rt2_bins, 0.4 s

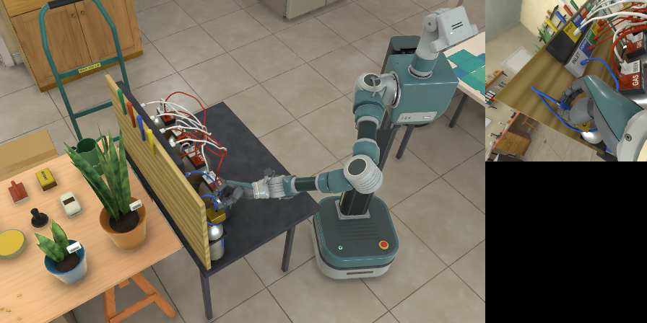R 340 -714 1003, 68 -73 -9, -73 -68 -1, 11, tips 15 34 124, 24 59 125, 6 60 125, -10 43 55, -22 42 50. Base. Camera 1258 -706 2334, -64 5 -77, 7 100 1

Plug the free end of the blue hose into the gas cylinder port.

0 129 129 121 128 128 128 255 128 128 128 128 128 128 128 128 128 128 128 128 128 128 128 128 128 128
